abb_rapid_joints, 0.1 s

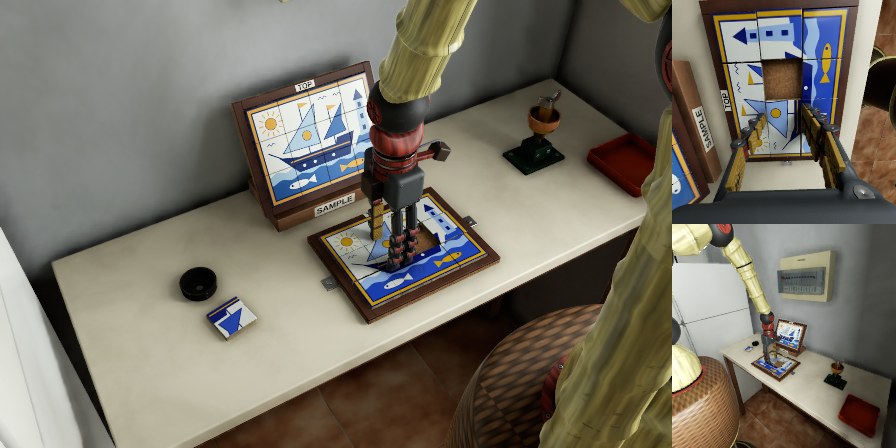R joints -3 16 43 101 -1 21 -90, 492 27 859, 0 -1 -100, -100 -7 0, 59. Torso joints 283. Camera -139 424 1663, 63 -30 -72, -43 -90 0
MoveAbsJ [-3.4,15.7,42.9,100.7,-0.7,20.5,-89.8], vmax, fine, tool0;
g_MoveTo 59.2;
Set_torso [282.7];

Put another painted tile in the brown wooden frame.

MoveAbsJ [-3.4,15.7,43.0,100.7,-0.5,20.4,-90.2], vmax, fine, tool0;
g_MoveTo 70.6;
